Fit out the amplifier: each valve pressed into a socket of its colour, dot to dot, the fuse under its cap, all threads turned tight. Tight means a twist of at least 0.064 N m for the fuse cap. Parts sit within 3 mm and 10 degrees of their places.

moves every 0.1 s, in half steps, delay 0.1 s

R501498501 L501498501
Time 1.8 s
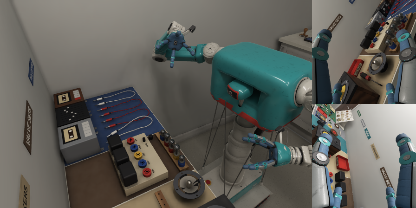C536 R516580453490507401402480508126t500427623i572500623m500572623r428500623e502624556 L576645373402506521522511597126t500573623i573500623m500427623r427500623e689679375

B502500505
B506500517
R500498497 B512501536
L500498497 B517501551
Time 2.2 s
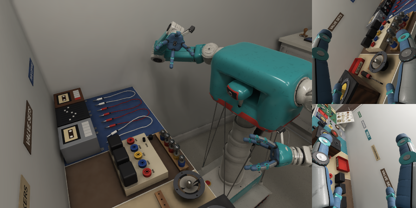C536 R515580449493507400402480505126t500427623i572500623m500572623r428500623e499624554 L578644371402506518519511598126t500573623i573500623m500427623r427500623e689679376

L500500494 B521502560
R499498499 B523503564
L501498501 B523504560
B520506549
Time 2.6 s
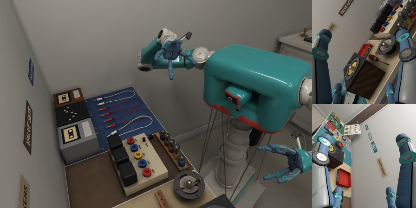C536 R514580423513507401403480486126t500427623i572500623m500572623r428500623e479624525 L591645359400506498499511599126t500573623i573500623m500427623r427500623e699679386

B516507535
R501498504 B511509517
R500498506 L497496500 B505510500
hold
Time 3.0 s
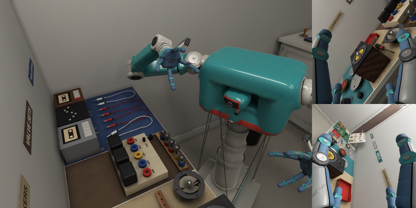C536 R514580408523507403405480476126t500427623i572500623m500572623r428500623e467624502 L598645353401506488488511599126t500573623i573500623m500427623r427500623e704679394

L503496506
hold
hold
hold
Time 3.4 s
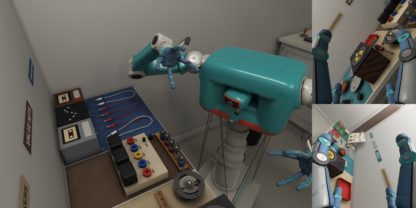C536 R515580411522507403405480477126t500427623i572500623m500572623r428500623e468624504 L598645354401506489489511599126t500573623i573500623m500427623r427500623e703679393

hold
B500500500
R503498500
R511496503502496496500
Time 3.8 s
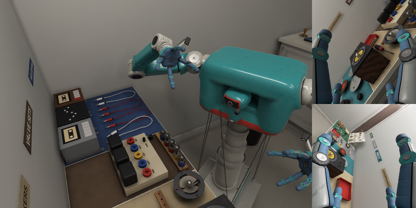C536 R515580411522507403405480477126t500427623i572500623m500572623r428500623e468624504 L598644355401506489489511599126t500573623i573500623m500427623r427500623e704679393

R517498500503492489500e499502499
R525496501503488483500e499496501
R538492508503482477500e500496497
R545492509505478473500e502496493
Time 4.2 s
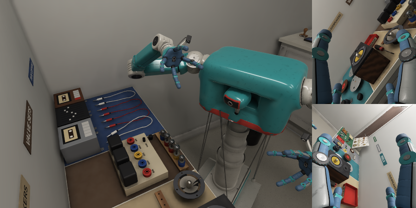C536 R521579411532506406406493467126t500427623i572500623m500572623r428500623e468624503 L598645355401506489489511599126t500573623i573500623m500427623r427500623e703679393

R551490510508474468500e500496492
R558486514512470461500e499496490
R563482520515468455500e499494490
R563476523518466449500e499492490
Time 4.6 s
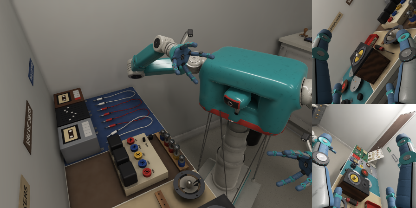C536 R532577414550502414415518451126t500427623i572500623m500572623r428500623e468623501 L598645354401506489489511599126t500573623i573500623m500427623r427500623e703679393

R562470527521462444500e500494486
R559466530527460438500e500494486
R554460531533460436500e500492483
R546454531537458431500e500492483
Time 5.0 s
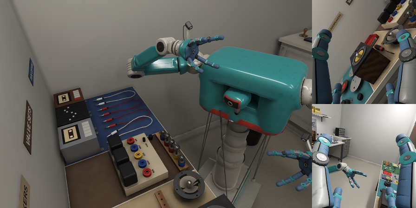C536 R546570420571488431450560438126t500427623i572500623m500572623r428500623e468621499 L598645354401506489489511599126t500573623i573500623m500427623r427500623e703679392

R536448526543458426500e500490483
R525444520550458422500e500492480
R514442512554458421500e500490480
R503444500558458419500e502484482
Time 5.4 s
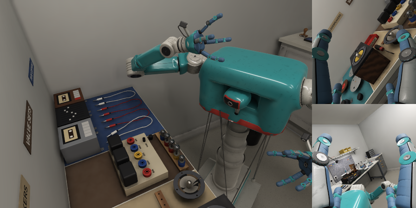C536 R553558425577465447513591460126t500427623i572500623m500572623r428500623e468618495 L598645354401506489489511599126t500573623i573500623m500427623r427500623e703679392

R492450486561460416500
R481460471567462414500
R473474457571466415500
R467490443574470415500
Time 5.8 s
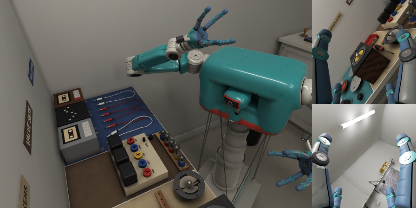C536 R549548419560443443577560521126t500427623i572500623m500572623r428500623e468613490 L598645354401506489489511599126t500573623i573500623m500427623r427500623e703679393

R467508434577474415500
R468528429577478415500
R468548426577486418500
R470570429581492420500
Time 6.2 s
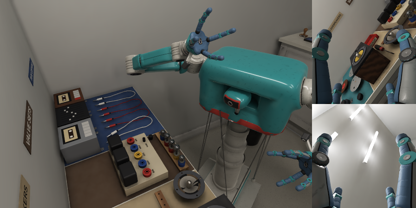C536 R541554403535452419586481548126t500427623i572500623m500572623r428500623e469610485 L598645354401506489489511599126t500573623i573500623m500427623r427500623e703679393

R473590437582500424500e506478486 Le499500499
R478604449579506430500e504474490
R482614464578512434500e507474487
R485620481576518441500e507476487
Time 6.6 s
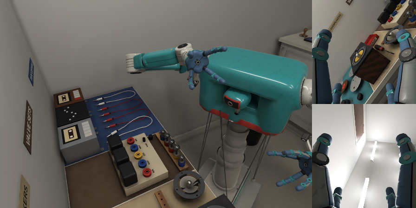C536 R535575391517488402561424520126t500427623i572500623m500572623r428500623e470607483 L598645354401506489489511599126t500573623i573500623m500427623r427500623e703679392

R487620498575524448500e505480487
R490618515572528456500e509480483
R491612531569530462500e506482489
R489602544564532469500e507480490
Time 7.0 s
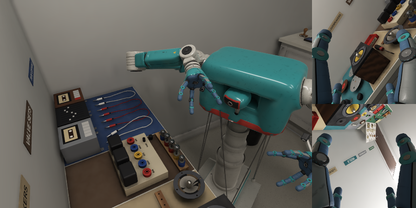C536 R532606393502544410521412457126t500427623i572500623m500572623r428500623e472601479 L598645354401506489489511599126t500573623i573500623m500427623r427500623e703679392

R490592554561534477500
R492580561556534483500
R490566562550532488500
R489554563547530494500
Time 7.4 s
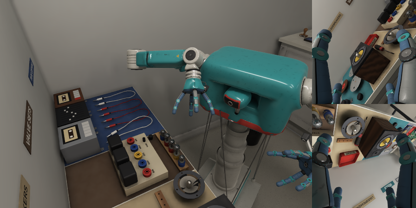C536 R529626407491577437493437423126t500427623i572500623m500572623r428500623e473599477 L598645354401506489489511599126t500573623i573500623m500427623r427500623e703679393

R490542562541526497500
R490532556535522499500
R490522551531520501500
R492516544527518502500
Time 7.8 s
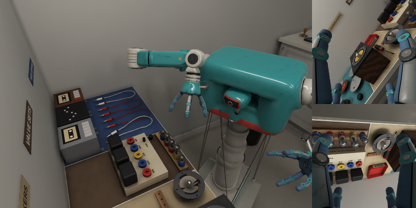C536 R527634419484591461479458412126t500427623i572500623m500572623r428500623e474597476 L598645354401506489489511599126t500573623i573500623m500427623r427500623e703679393

R495510535521514502500
R497506528516510502500
R497502520511508503500
R498500510
